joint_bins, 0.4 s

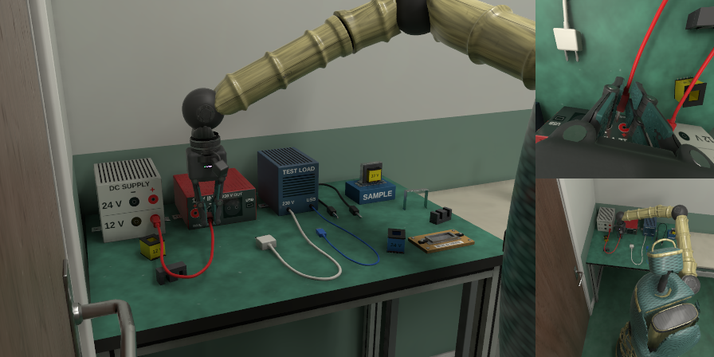R joints 111 21 53 86 112 64 -91, 834 -47 72, 2 -2 -100, 56 83 0, 15. Torso joints 636. Base. Camera 23 639 505, 64 -70 -32, -74 -68 -1

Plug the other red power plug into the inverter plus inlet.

122 125 131 118 127 130 106 0 128 128 128 128
